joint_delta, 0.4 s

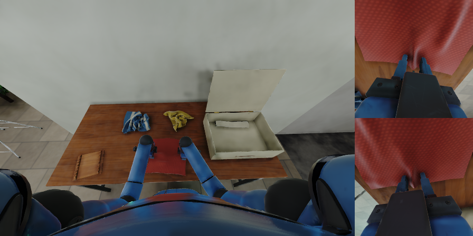R joints -26 -1 94 0 -93 -59, 394 -63 16, 0 0 -100, 100 -9 0, 35. L joints -8 -3 96 0 -93 -87, 414 167 16, 0 0 -100, -100 9 0, 35. Torso joints 756. Base. Camera 102 -3 873, 60 -2 -80, -4 -100 0

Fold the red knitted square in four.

R503502491502504497496 L500503492500502500496 B500500500
